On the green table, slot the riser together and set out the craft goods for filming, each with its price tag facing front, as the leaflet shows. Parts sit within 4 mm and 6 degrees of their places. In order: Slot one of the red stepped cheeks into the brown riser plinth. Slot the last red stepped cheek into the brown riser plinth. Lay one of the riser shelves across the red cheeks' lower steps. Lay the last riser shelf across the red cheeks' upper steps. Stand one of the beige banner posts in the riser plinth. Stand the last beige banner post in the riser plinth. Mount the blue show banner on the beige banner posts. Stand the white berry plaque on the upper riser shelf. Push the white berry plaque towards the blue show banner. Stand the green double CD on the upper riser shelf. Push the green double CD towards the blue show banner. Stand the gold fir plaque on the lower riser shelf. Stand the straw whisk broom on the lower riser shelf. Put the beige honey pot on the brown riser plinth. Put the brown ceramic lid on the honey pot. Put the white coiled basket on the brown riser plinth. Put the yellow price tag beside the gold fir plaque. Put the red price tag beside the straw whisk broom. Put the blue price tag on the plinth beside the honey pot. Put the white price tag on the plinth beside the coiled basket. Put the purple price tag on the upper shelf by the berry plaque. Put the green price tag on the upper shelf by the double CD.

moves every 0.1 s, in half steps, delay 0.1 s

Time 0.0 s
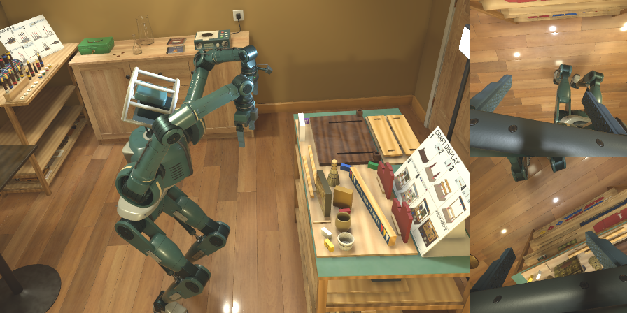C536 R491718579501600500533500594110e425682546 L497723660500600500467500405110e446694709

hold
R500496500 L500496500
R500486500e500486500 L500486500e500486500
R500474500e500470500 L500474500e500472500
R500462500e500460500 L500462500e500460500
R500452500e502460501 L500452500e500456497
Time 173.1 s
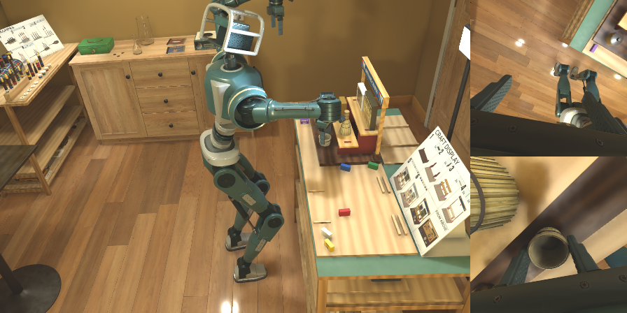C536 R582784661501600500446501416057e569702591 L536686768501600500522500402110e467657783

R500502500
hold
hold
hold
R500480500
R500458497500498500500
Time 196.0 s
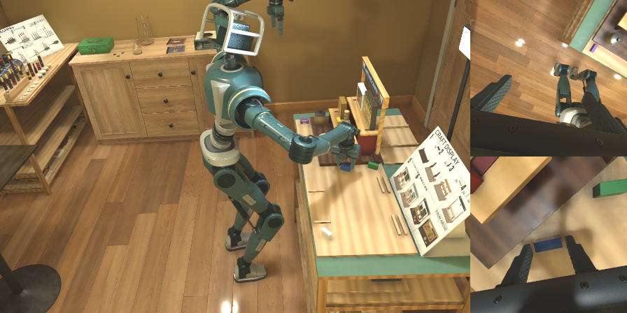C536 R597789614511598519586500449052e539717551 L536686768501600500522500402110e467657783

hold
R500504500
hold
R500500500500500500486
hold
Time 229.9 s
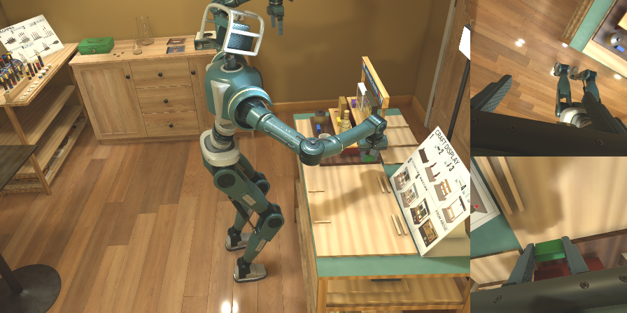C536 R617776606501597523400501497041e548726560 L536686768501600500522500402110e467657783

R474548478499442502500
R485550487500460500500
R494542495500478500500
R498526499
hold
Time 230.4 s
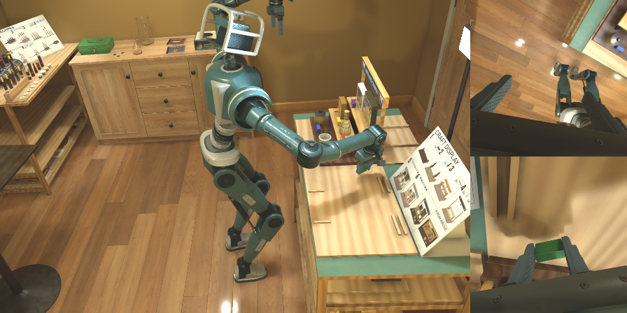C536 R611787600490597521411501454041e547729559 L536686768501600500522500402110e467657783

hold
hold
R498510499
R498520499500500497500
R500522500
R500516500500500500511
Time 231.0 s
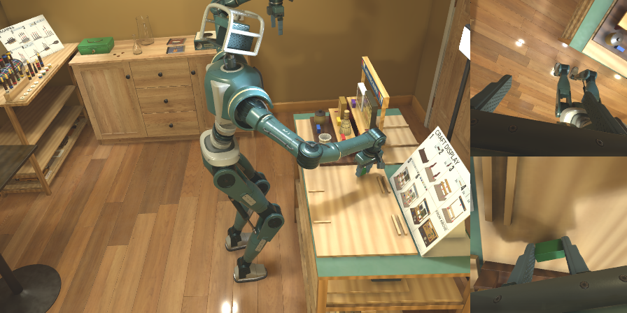C536 R611790600491597521411501454041e547730560 L536686768501600500522500402110e467657783

hold
hold
hold
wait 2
R502476494
R505452491498500499500
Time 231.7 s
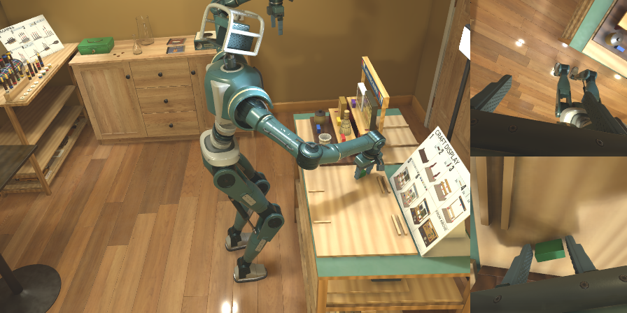C536 R611792600491597521411501454052e547731560 L536686768501600500522500402110e467657783

R501434498488500492500
R492430512475500486506
R484438525457500479500
R476458535444500473500
R480486536438500471500
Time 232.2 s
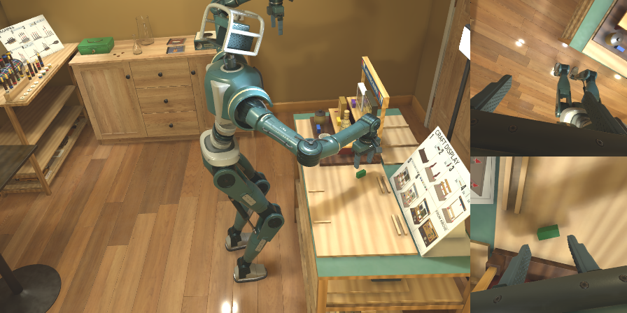C536 R610777602500600502411501454058e547725558 L536686768501600500522500402110e467657783

R488512526441502471500
R501530511454500477500
R508538497470500485500
R506526492485500493500
R501510496
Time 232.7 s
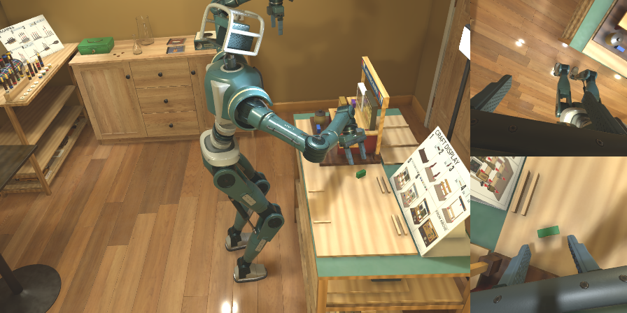C536 R607780607523588458411501454058e554728566 L536686768501600500522500402110e467657783

hold
R500500500
R501504498
R506522490
R510540479
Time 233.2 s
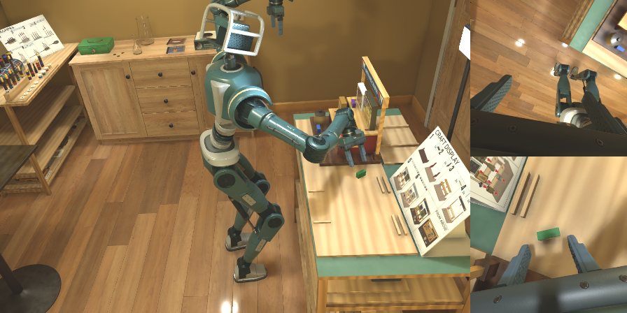C536 R608781606524587457411501454058e554729567 L536686768501600500522500402110e467657783

R511544475
R510538479e494502495
R507528485
R506520490
R502512494
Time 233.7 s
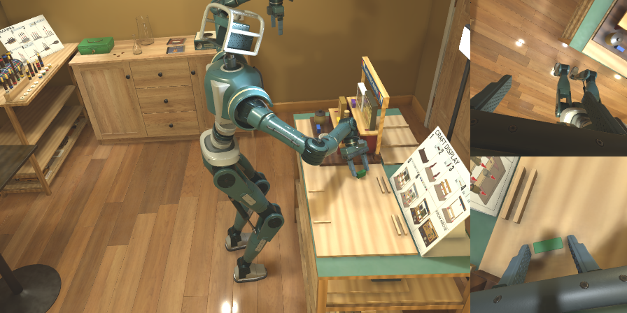C536 R610791601524587456411501454058e552730566 L536686768501600500522500402110e467657783

hold
hold
R500498500500500500480
hold
hold
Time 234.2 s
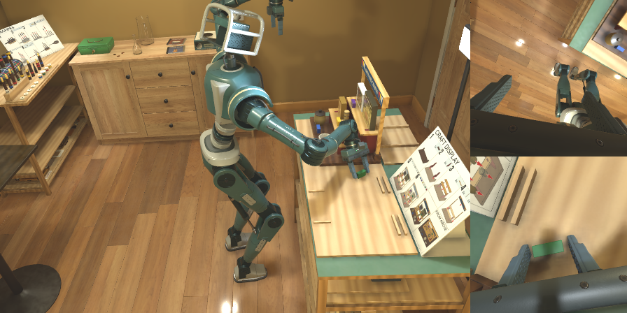C536 R611792601524587457411501454057e552731565 L536686768501600500522500402110e467657783

hold
R500500500500500500494
hold
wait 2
R499474502500498500500
R499446504500494500500
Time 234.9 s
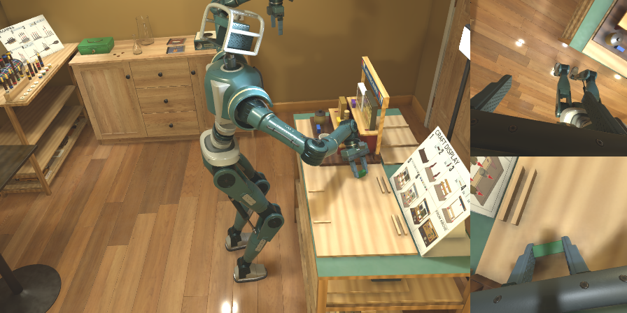C536 R611792601524587457411501453041e552731565 L536686768501600500522500402110e467657783

R495418512500488500500
R490404521500480500500
R491400532500474500500
R495408543500472500500
R499416554499468502500
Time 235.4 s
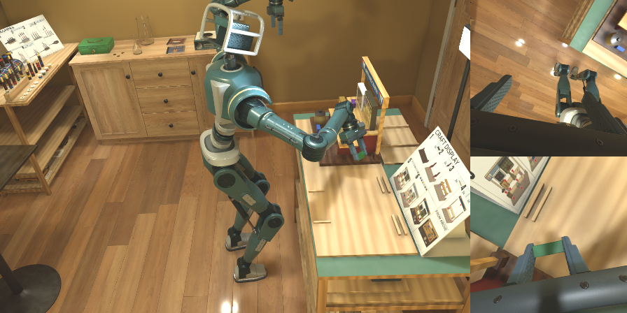C536 R609768606531587461421501439041e552724563 L536686768501600500522500402110e467657783

R502426559499466502500
R505434565500464500500e525472524
R508442567500464500500
R511450570500464500500
R516460574500464500500
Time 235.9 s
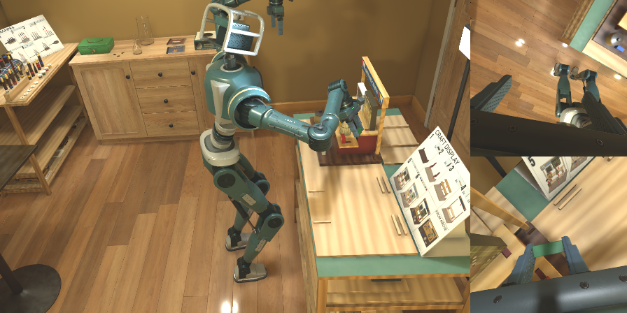C536 R610750623542587473444501417041e558717568 L536686768501600500522500402110e467657783

R519470577501462498500
R520478575501462498500
R524490573500462500500
R527504573500462500500
R528522566500464500500
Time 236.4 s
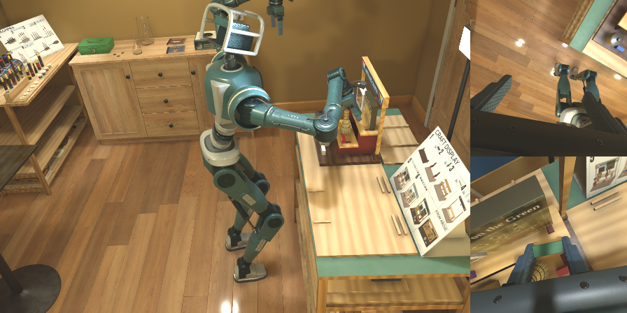C536 R615744643549587489477500403041e564714579 L536686768501600500522500402110e467657783

R525534553501468498500
R518538531501478498500
R508534512500490500500
R502522504502496501500
hold
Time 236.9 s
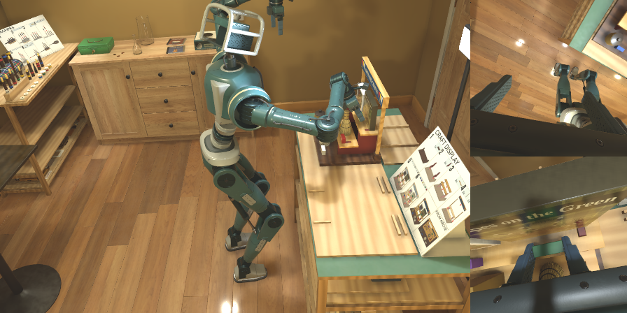C536 R619752653550587499497501400041e567718584 L536686768501600500522500402110e467657783

hold
hold
R500510497
R500520497
R500522497
R501518498500502500510
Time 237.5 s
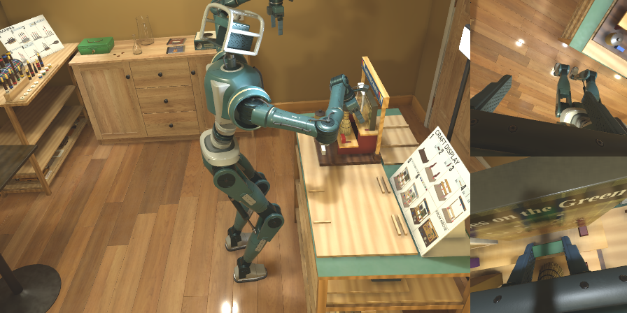C536 R619754653550587500497501400041e566719583 L536686768501600500522500402110e467657783

R500510500500502500507
R500504500500500500500
R500500500
hold
hold
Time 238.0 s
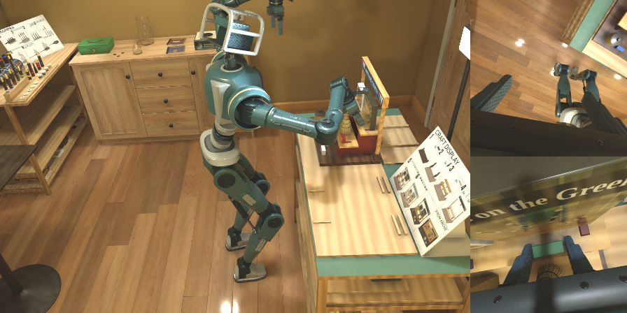C536 R620757653550587500497501400048e566721583 L536686768501600500522500402110e467657783

R489478501
R475454502500500500532
R467432501
R465420501e503458500
R466412503
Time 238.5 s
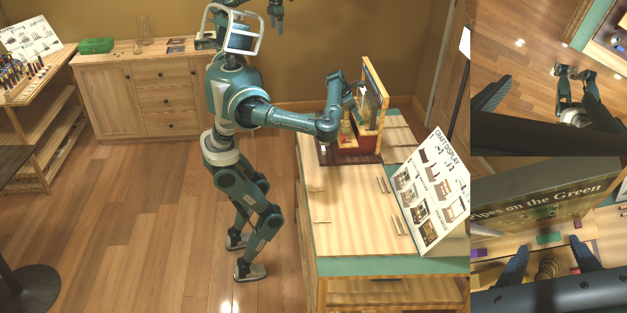C536 R614746653550587500497501400068e566717582 L536686768501600500522500402110e467657783

R467412501
R473428501e500454503
R482448500e497454500
R490472499e497470500
hold
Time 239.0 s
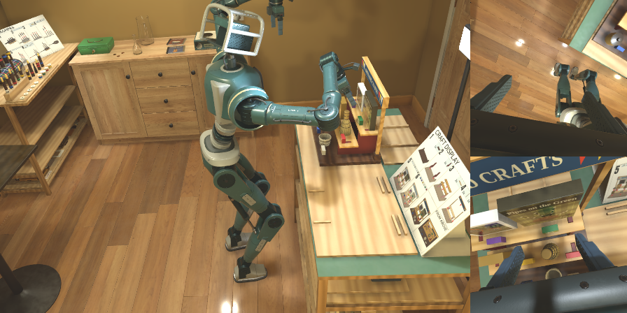C536 R607727653550586500497501400080e566705583 L536686768501600500522500402110e467657783

hold
hold
R488500480
R474498457
R459496434
R450496420
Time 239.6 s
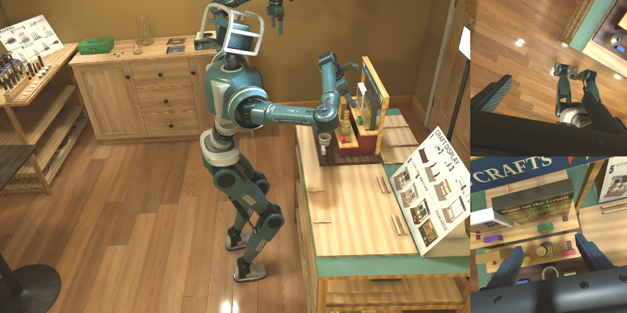C536 R604727649550587500497501400080e564704578 L536686768501600500522500402110e467657783

R448496413
R445496411
R443496409
R445494411
R448496413
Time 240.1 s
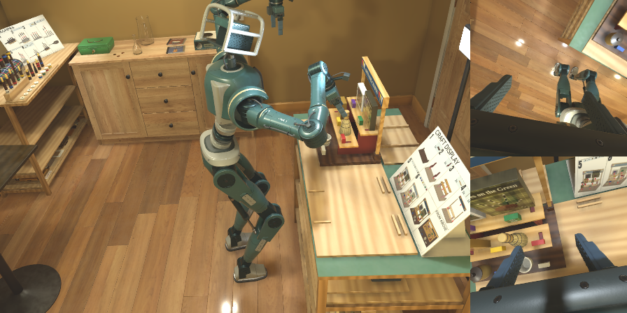C536 R591725626550586500497502400080e547706557 L536686768501600500522500402110e467657783

R451496422
R460498436
R471498454
R487498476
R497500492
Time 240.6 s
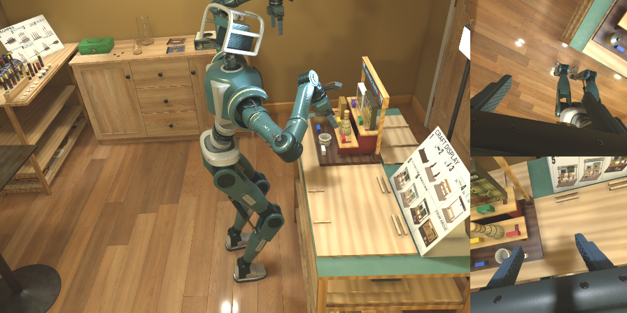C536 R579724606551586500497501400080e524708543 L536686768501600500522500402110e467657783

hold
hold
hold
hold
hold
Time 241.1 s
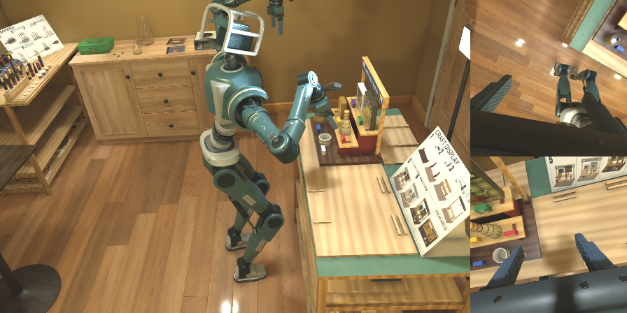C536 R579724605550586500497501400080e522708543 L536686768501600500522500402110e467657783

hold
hold
hold
hold
hold
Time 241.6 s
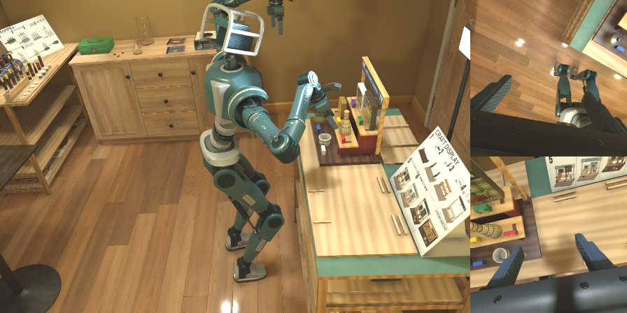C536 R579724605550586500497501400080e522708543 L536686768501600500522500402110e467657783

done
